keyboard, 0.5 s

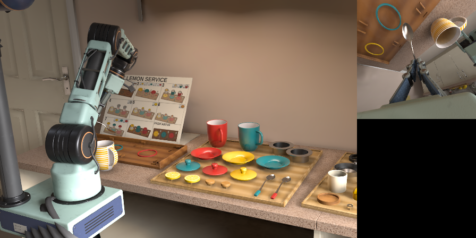R -356 441 1695, -51 82 -24, 41 -1 -91, 5. Base. Camera 1411, -2 27 96, 100 6 0

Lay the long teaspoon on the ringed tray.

> a22 f37 w61 i13 q22 l17 x5
